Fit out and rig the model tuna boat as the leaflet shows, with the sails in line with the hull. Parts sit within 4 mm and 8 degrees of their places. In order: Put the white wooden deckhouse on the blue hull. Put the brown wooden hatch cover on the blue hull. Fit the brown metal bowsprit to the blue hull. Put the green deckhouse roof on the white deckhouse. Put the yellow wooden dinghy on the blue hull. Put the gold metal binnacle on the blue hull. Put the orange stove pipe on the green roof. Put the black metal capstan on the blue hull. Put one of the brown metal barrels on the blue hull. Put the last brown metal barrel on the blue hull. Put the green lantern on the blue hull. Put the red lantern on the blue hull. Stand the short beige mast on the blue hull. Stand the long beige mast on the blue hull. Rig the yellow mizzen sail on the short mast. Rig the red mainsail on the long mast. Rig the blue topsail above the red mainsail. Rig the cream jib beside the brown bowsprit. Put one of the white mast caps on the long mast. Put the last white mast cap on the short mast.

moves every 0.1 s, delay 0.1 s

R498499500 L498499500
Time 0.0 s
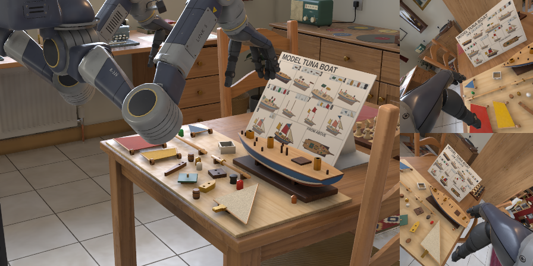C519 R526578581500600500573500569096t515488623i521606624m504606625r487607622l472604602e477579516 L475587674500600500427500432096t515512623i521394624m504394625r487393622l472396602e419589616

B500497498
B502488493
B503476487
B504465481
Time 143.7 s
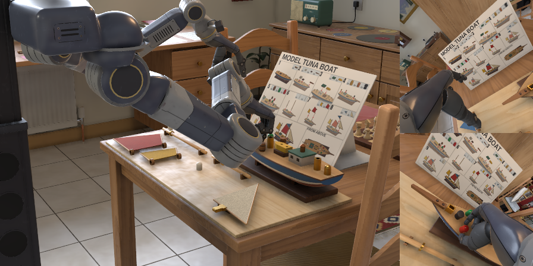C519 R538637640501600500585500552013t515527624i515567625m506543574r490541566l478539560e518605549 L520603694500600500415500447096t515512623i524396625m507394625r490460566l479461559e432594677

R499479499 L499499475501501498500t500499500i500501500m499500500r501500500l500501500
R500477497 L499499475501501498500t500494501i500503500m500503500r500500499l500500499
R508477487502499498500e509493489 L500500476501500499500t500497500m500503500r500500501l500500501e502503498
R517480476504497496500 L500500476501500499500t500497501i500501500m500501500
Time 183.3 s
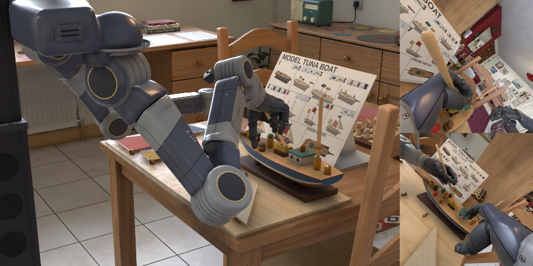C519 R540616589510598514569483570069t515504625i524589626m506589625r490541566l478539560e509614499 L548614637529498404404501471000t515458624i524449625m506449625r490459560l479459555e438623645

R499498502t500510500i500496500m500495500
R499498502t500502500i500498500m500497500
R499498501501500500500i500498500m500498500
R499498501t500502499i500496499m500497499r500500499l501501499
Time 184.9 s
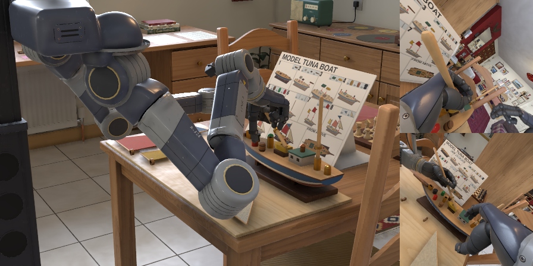C519 R540614592508598516571484568070t515504625i524590625m506590625r490541566l479539560e512612502 L548614637529498404404501471000t515458624i524449625m506449625r490459560l479459555e438623645

R499498502500500501500t500495500i500505500m500505500
R499498502t500496500i500504500m500504500
R499498501t500495500i500505500m500505500
R498498501i500504500m500504500
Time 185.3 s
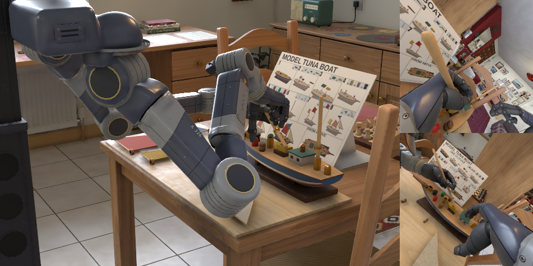C519 R540613593507599516571484568082t515498625i524595625m506595625r490541566l479539560e513612503 L548614637529498404404501471000t515458624i524449625m506449625r490459560l479459555e438623645

R498498501t501496500i500504500m500505500
R499498502m500503500
hold
hold
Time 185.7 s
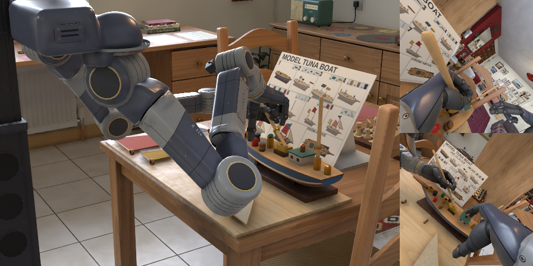C519 R540612594507599516571484568093t515493624i524601625m506601625r490541566l479539560e514611503 L548614637529498404404501471000t515458624i524449625m506449625r490459560l479459555e438623645

hold
R499493508502502502500t500501500i499499500m500499500
R499487517503503504500t500505501i499497501m500497500r500500498l500500498
R499484521503503504500t500504500i500495500m500495500r500499500l501500500
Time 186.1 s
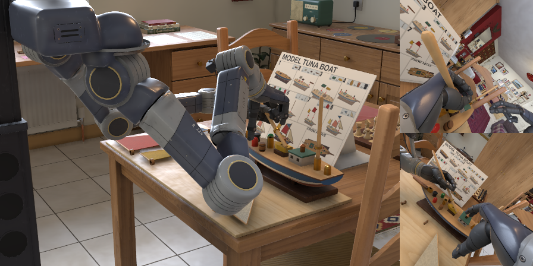C519 R540611595506598517572484567092t515493625i524600625m506601625r490541566l479539560e515611505 L548614637529498404404501471000t515458624i524449625m506449625r490459560l479459555e438623645

R499484521502503504500t500503500m500495500
R499484520502503504500t500502499m500495500r500500501l500500501
R499484519503503504500t499503499i500497499m500495500
R499485520503503504500t499503500i500496500m500495500e511486518
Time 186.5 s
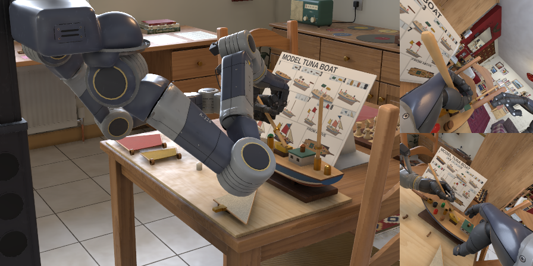C519 R540605605500598520576487563082t516498625i524595626m506595625r490540566l479539560e522605514 L548614637529498404404501471000t515458624i524449625m506449625r490459560l479459555e438623645

R499486520503503504500t500505500i500495500m500495500
R499486521503503504500t500506500i500495500m500496500
R499488521503503504500i500495500m500495500
R499489521503503504500t500505500i500495500
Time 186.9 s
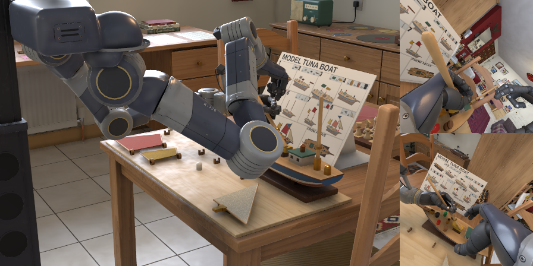C519 R540599614495597524580489559070t515503624i524589625m506589625r490540566l478539560e526599523 L548614637529498404404501471000t515458624i524449625m506449625r490459560l479459555e438623645

R499490521503503504500t500503500i500498500m500499500
R499491522503503504500t500506500i500497500m500497500r500500497l501500498
R499492522503503504500i500495500m500495500r500500499l501500500
R499493522503503504500t500505500i500495500
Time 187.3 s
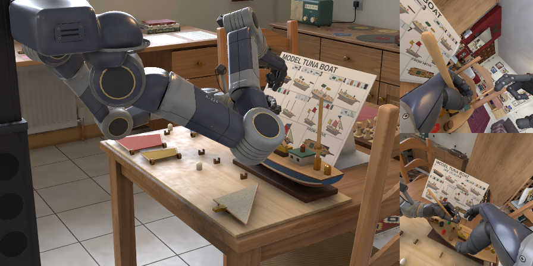C519 R539594624490595529583492555061t515509624i524585625m506585625r490540566l478539559e527596532 L548614637529498404404501471000t515458624i524449625m506449625r490459560l479459555e438623645

R500494523503503504500t500504500i500495500m500495500r500500501l500500501
R499496524503503504500t500504500i500495500m500495500r500500501e500493517
R499497524503503504500t500504500i500495500m500495500e500492517
R499498523503503504500t500504500i500495500m500495500
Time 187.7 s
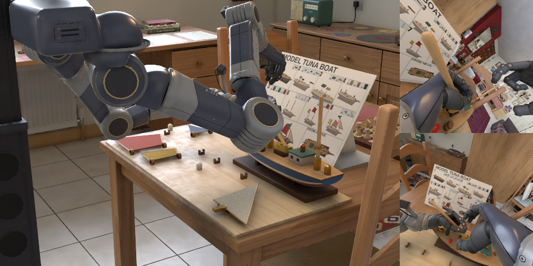C519 R539592634485593533586496551049t515514624i524578625m506578625r490540566l479539560e528592540 L548614637529498404404501471000t515458624i524449625m506449625r490459560l479459555e438623645

R499498524503503504500t500504500i500495500m500495500
R499499524503503503500t500504500i500496500m500496500
R499499524503503503500t500504500i500495500m500495500
R499500524503503504500t500504500i500496500m500496500
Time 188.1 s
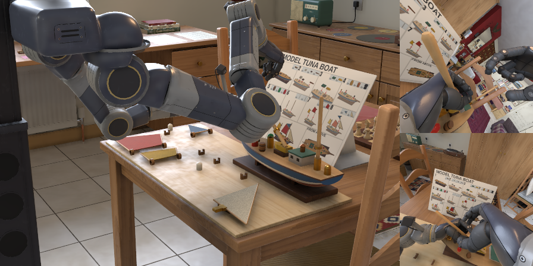C519 R539591645481591538588499547038t515519624i524572625m506572625r490540566l479539560e526590548 L548614637529498404404501471000t515458624i524449625m506449625r490459560l479459555e438623645

R499500524503503504500t500504500i500495500m500495500
R499501524503503504500t500504500
R498502523503503504500t500505500i500497500m500497500
R497508519502502502500t500502500i500499500m500499500
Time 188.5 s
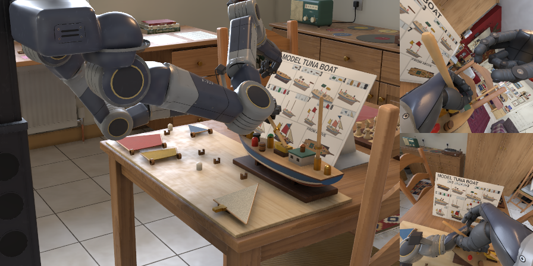C519 R539592656477588542590503544028t515524624i524567625m506567625r490540566l479539560e524588556 L548614637529498404404501471000t515458624i524449625m506449625r490459560l479459555e438623645

R496512513t500504499i500497499m500497499r500500499l500500499
R496509506501501500500t500502500i500499500m501500500r500501500l501500500
R498503501t500504500i500499500m500498500r500500499
Rt500504499i500498500m500498500r500500497l500500498
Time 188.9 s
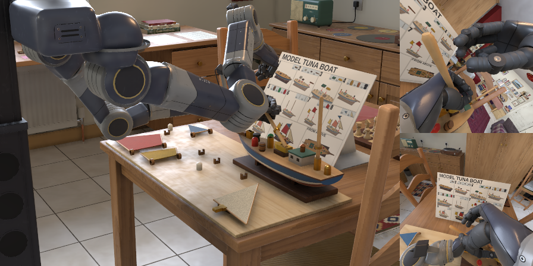C519 R538596663475586544591505542021t515528624i524564625m506564625r490540566l479539559e522589560 L548614637529498404404501471000t515458624i524449625m506449625r490459560l479459555e438623645

Rt499500500i500501500m500501500r500500501l500499500
Rt500498500r500500501l500500501
hold
R498502500e502497498
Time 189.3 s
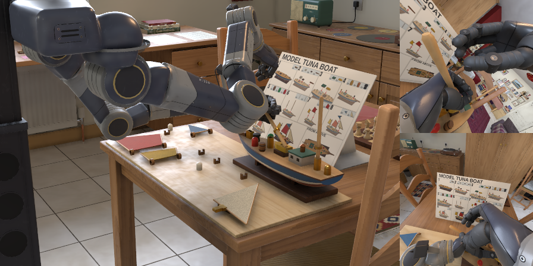C519 R538596663476586544591504542020t515529624i524565625m507565625r490540566l479539559e521589559 L548614637529498404404501471000t515458624i524449625m506449625r490459560l479459555e438623645

R496506502499499500500e500499500
R496508503t500502500i500499500m500499500
R495510504t500505499i500498499m500497499r500500497l500500498
R496509503t500501500i499500500m500499500r499500500l500500499
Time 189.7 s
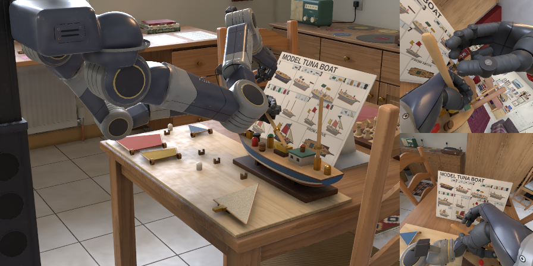C519 R537598664475587543590505542021t515529624i524565625m507565625r490540566l479539560e521589560 L548614637529498404404501471000t515458624i524449625m506449625r490459560l479459555e438623645

R496509503t500504499i500498499m500498499r500500499l500500499
R497507503t500499500i500502500m500501500r500500502l500500501
Rt500503500i500499500m500498500r500500499l500500499
Rt500502500r500500497l501500498
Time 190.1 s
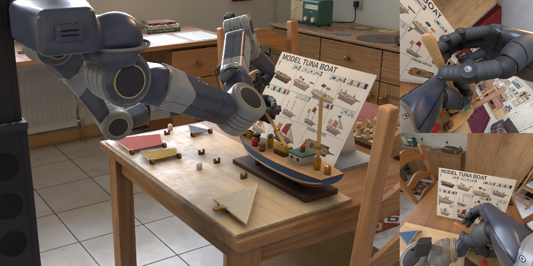C519 R536602666475587543591505542016t515532623i524564624m507563624r490540565l478539559e520591560 L548614637529498404404501471000t515458624i524449625m506449625r490459560l479459555e438623645

hold
Rt500497501i500499501m500501501r500500502l500500502
Rt500501500i500501500m500499500r500500503l500500502
Rt500497500i500499500m500501500r500500502
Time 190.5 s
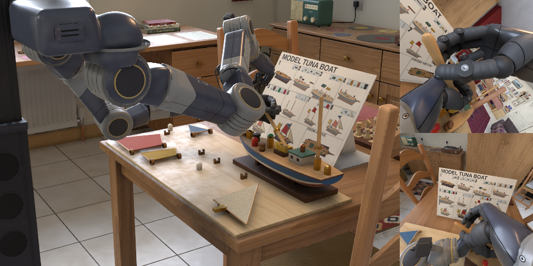C519 R536602666475587543591505542014t515533624i523563625m507562625r490540563l479539557e520591560 L548614637529498404404501471000t515458624i524449625m506449625r490459560l479459555e438623645

Rt500498500r500500501l500500501
R500498498
hold
R499499499
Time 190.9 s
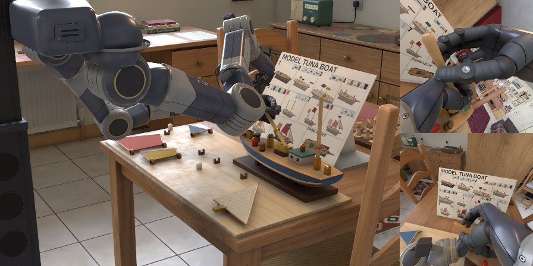C519 R536602666475587543590505542016t515531624i523562625m507563625r490540566l478539560e520591560 L548614637529498404404501471000t515458624i524449625m506449625r490459560l479459555e438623645

hold
hold
R499500499
R499501500t500503500i500497500m500496500
Ri500496500
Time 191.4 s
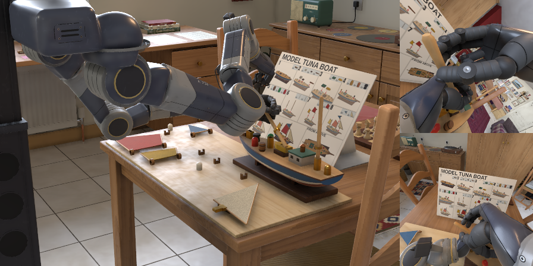C519 R536602666475587543590505542017t515531624i523562625m507563625r490540566l478539560e520591560 L548614637529498404404501471000t515458624i524449625m506449625r490459560l479459555e438623645

Rt500503500i500496500m500496500
Rt500503500i500496500m500495500
Rt500503500i500496500
Rt500503500i500496500m500495500
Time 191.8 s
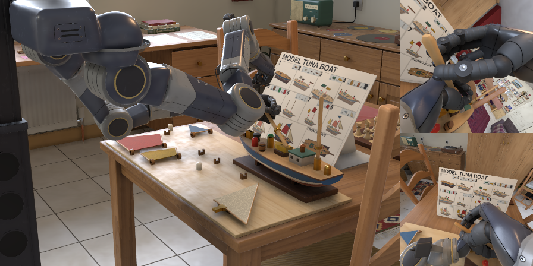C519 R536603666475587543590505542009t515534624i523558625m507558625r490540566l478539560e520591561 L548614637529498404404501471000t515458624i524449625m506449625r490459560l479459555e438623645

Rt500498500m500501500
Rt500504499i500499499m499498499l501500499
Rt501510497i499498499m499496498r500501498l501500498
Rt501513496i499497498m499494497r500500497l501500497
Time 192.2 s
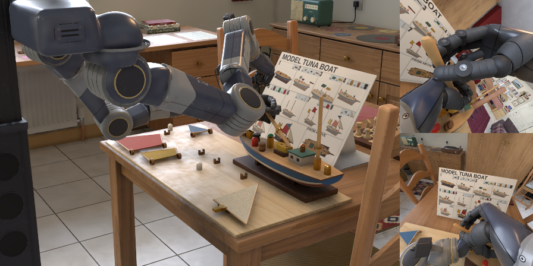C519 R536603666475587543590505542008t515533624i524555625m507557625r490540566l478539560e520591561 L548614637529498404404501471000t515458624i524449625m506449625r490459560l479459555e438623645

Ri499496498r500500497
Ri499495498m500494497r500500497l501500497
Rt501510497r500500497
Rr500500497l500500498
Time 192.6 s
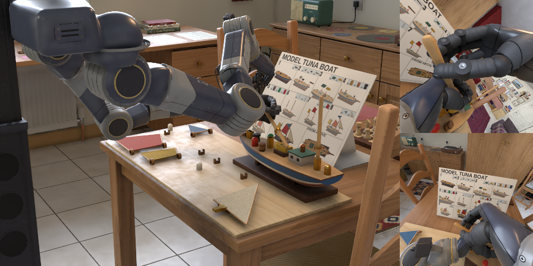C519 R536603666475587543590505542005t515536624i523556625m506556625r490540562l479539556e520591561 L548614637529498404404501471000t515458624i524449625m506449625r490459560l479459555e438623645

Rr500500497l500500498
hold
Rr500501497l500501498 Lt500499499i499500500m500499500r500500501l500501501
Lt500503500i500496500m500496500r500500502l500500502
Lt500505500i500494500m500495500r500500504l500500502
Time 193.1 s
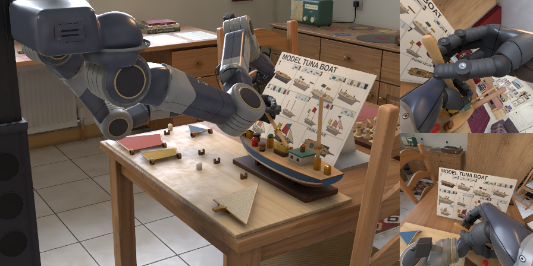C519 R536603666475587543590505542005t515536624i523556625m507556625r490540558l479540553e520591561 L548614637529498404404501471000t515458624i524449625m506448625r490459561l478460555e438623645

Rr499501499l500501499 Lm500496501l500500502
Ll500500502
Lt500504500i500496500m500496500r500500502
R500498498501500501500r500502499l500501499 Lm500497500
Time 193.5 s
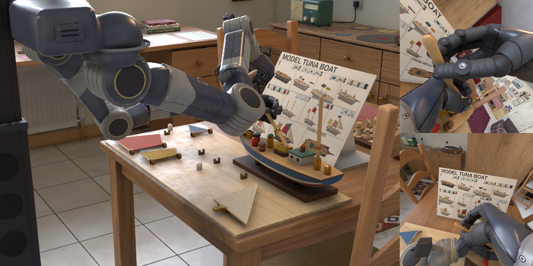C519 R536603666475587543590505542005t515536624i523556625m507556625r490541557l478541552e520591561 L548614637529498404404501471005t515463624i524443625m506443625r490459565l478460558e438623645

R500497498 Lt500505501i500496501m500495500r500501501l501501501
R500496497501500501500 Li500497500
R500495496502500501500 Lt500504500i500496500m500496500
R501494495503500501500 Lt500504500i500496500m500496500l500500501
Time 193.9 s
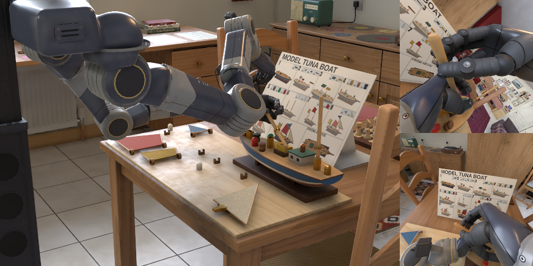C519 R536601665474586545590505542005t515536624i523556625m507556625r490543556l478542551e520591560 L548614637529498404404501471015t515468625i524439625m506438625r490460566l479461559e438623645

R502492494504500501500
R503490492505500502500 Lt500504500i500496500m500496500
R503489491506500503500 Li500496500
R504487489507500504500 Lt501505500i500495500m500495500
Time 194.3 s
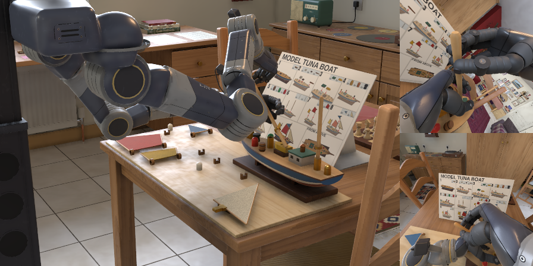C519 R537598663472582550590505543005t515535624i523556625m507556625r490543556l478542551e521593557 L548614637529498404404501471024t514473624i524434625m506433625r490460566l478461560e438623645

R505485487508500504500 Lm500497500
R506484485510500504500 Lt500506500i500495500m500495500
R506483484511500505500e502510482 Lt500503500i500497500m500497500
R507482482511500505500 Lt500505500i500495500m500495500
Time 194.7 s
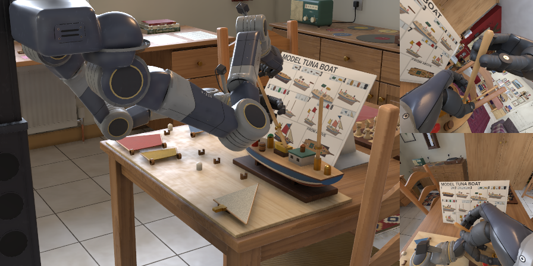C519 R540591658467572561590505543005t515535624i523556625m507556625r490543556l478542551e522597551 L548614637529498404404501471035t515478624i524428625m507428625r490460566l478461560e438623645

R508482480511500505500 Li500497500
R509483479512500506500 Lt500506500i500495500m500495500
R509484478512500506500 Lt500503500i500497500m500497500
R509485478511500505500 Lt500506500i500494500m500495500
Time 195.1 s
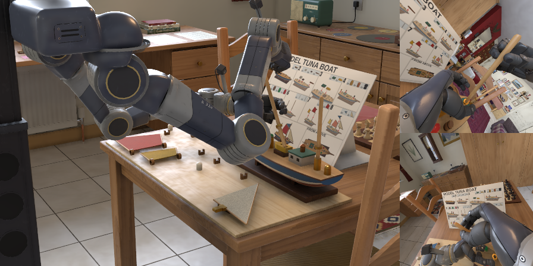C519 R543583650462558572590505544005t515535624i523556625m507556625r490543556l478542551e522602543 L548614637529498404404501471045t515483624i524423625m507423625r490460566l478461560e438623645

R508487479511500505500 Lt500503500i500497500m500497500
R508489481510500505500 Lt500504500i500497500m500496500
R507491483508500504500
R505494487506500503500
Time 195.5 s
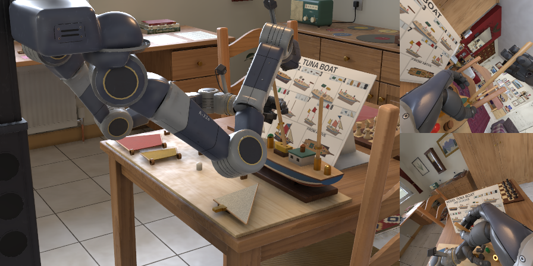C519 R547577642458543580590504544005t515535624i523556625m507556625r490543556l478542551e519608537 L548614637529498404404501471054t515488624i524419625m507418625r490460566l478461560e438623645

R503496490505500502500 Li500499500
R501497495e500502495
hold
hold
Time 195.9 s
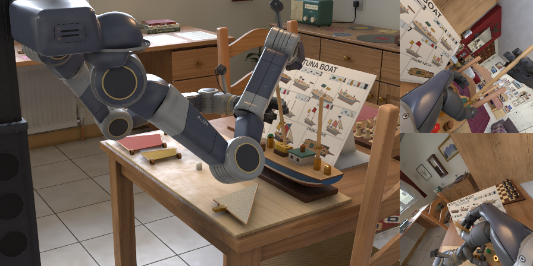C519 R549576638457537582590504544005t515535624i523556625m507556625r490543556l478542551e518611534 L548614637529498404404501471056t515489624i524418625m507417625r490460566l478461560e438623645

hold
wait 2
R498500500 L498499500
hold
hold
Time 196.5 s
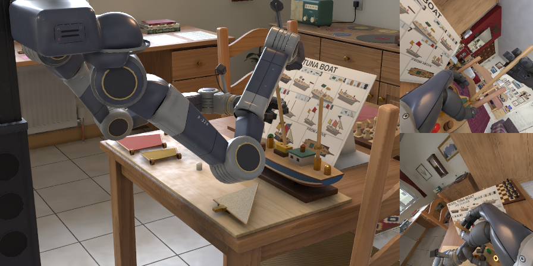C519 R549576638457538582589504545005t515535624i523556625m507556625r490543556l478542551e518610534 L548614637529498404404501471056t515489624i524418625m507417625r490460566l478461560e438623645

hold
R498494499501500500500 L495500510
R498489499503500501500 L492499520502500499500
R499488497508502502500 L493497521507500495500
R499490495513504504500 L496496515512500492500
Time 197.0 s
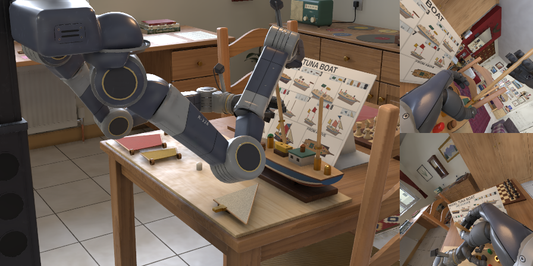C519 R548574638457536583589504545005t515535624i523556625m507556625r490543556l478542551e518610534 L546614642529499404404502471056t515489624i524418625m507417625r490460566l478461560e438623647

R500490493515505505500 L498495509515500490500
R499490493515504505500 L498494505517500490500
R499492494515504505500 L498494505517500490500
R499496495513504504500 L498494505516500489500
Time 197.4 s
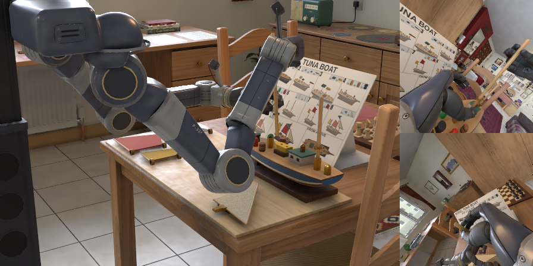C519 R549569636461515591592501540005t515535624i523556625m507556625r490543556l478542551e512617534 L545613647530515406406520474056t515489624i524418625m507417625r490460566l478461560e439620650

R499502497508503503500 L499495505516499489500
R499508499 L499495504516499490500
R499506499501500500500 L498495504516500490500
L498494504516500489500
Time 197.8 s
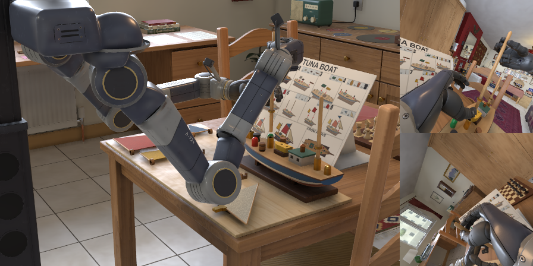C519 R549569635464502593593501536005t515535624i523556625m506556625r490543556l478542551e506623533 L545612649534533412411541480056t515489624i524418625m507417625r490460566l478461560e439619651

L498494504516500489500
L498495504516500490500
L498496504516500490500e499496506
L498495504516500490500
